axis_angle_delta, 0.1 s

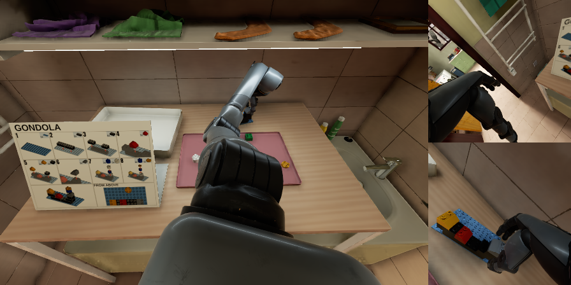R 105 -861 86, 1 2 -100, 54 -84 -1, 55, tips 17 11 124, 27 82 125, 6 82 125, -13 40 66. L 552 86 349, 0 0 -100, -100 0 0, 96, tips 17 13 122, 29 -106 123, 6 -107 125, -18 -107 121. Base. Head -75 45. Camera 72 -79 595, 19 -69 -70, -96 -27 0

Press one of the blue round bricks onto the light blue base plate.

right position: 0.4 2.3 2.0; rotation: 0.00 0.00 -1.00 0.5; gripper: 5.5; thumb: 0.0 -0.1 0.0; middle: 0.0 0.0 0.0; ring: 0.0 0.0 0.0
left position: 0.0 0.0 0.0
base: 0.0 0.0 0.0
